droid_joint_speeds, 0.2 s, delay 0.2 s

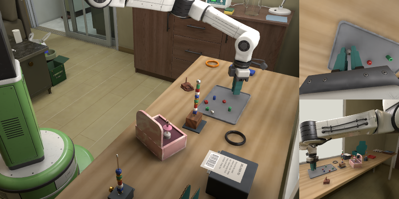R joints 1 80 105 56 -90 -72 147, 831 -327 793, 0 0 -100, -44 -90 0, 15. Torso joints 394. Base. Camera 60 -1052 1413, 36 75 -56, 90 -43 0

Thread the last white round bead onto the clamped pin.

[0.09, 0.23, -0.05, 0.49, -0.07, -0.14, -0.55, 0.89, -0.005, 0.000, 0.000, 0.00]
